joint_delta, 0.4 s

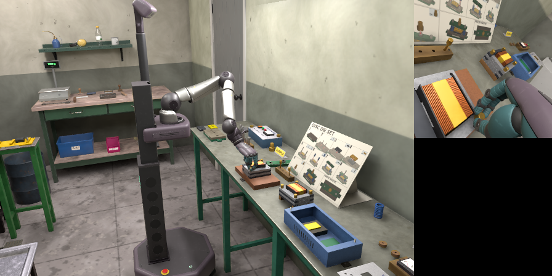R joints -6 74 -60 116 -40 -38 95, 399 -348 933, 3 -7 -100, 53 -84 7, 4, tips 15 37 124, 24 54 125, 6 57 125, -10 43 56, -22 42 51. Torso joints 814. Base. Camera -168 -1754 1625, 22 92 -33, 97 -25 -4

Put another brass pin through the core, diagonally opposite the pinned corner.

R499485495504485504502512t500492500i500508500m500508500r500500500l501500500
